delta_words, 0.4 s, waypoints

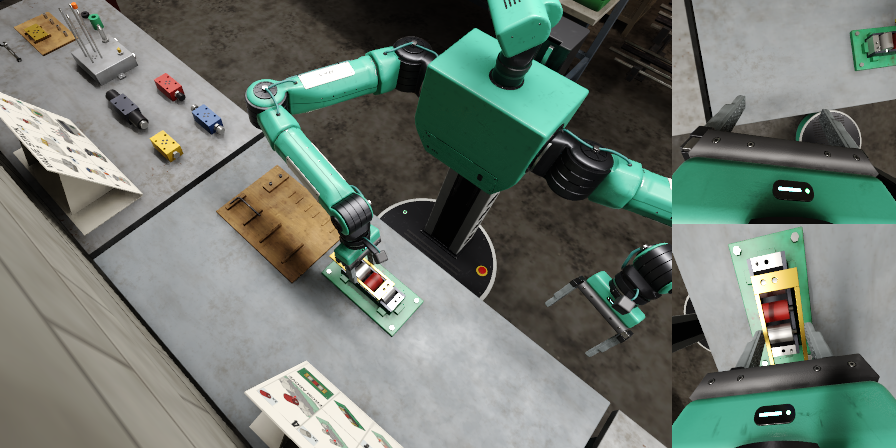R 91 1001 455, 18 97 -17, -69 0 -72, 59. L 518 888 278, -45 86 -25, -48 0 88, 110. Base. Camera 1084, 2 86 50, 100 -2 0

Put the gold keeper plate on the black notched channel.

R right 33 down 17 near 16 tipaway 0 close 10 L right 0 B500500500
